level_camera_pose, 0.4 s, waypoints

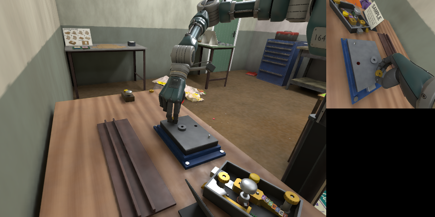R 54 302 535, 0 100 1, -35 1 -94, 16, tips 15 32 124, 24 62 125, 6 63 125, -10 43 56, -22 42 51. Base. Camera 361, 2 45 89, 100 -4 0
R513576384500600501465501406016t500500500i500500500m500500500r500500500l500500500 B500500500

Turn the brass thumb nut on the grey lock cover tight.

R514576384500600501424500435001t502521493i498488496m500490496
